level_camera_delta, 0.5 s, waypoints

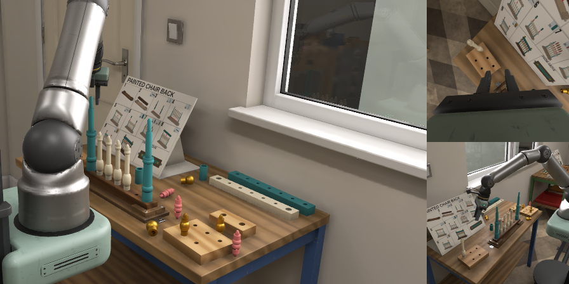R -381 420 1669, -7 94 33, 99 4 11, 30. Base. Camera 657, 2 31 95, 100 -7 0

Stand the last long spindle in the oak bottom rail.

R402542591511453499500 B500500500
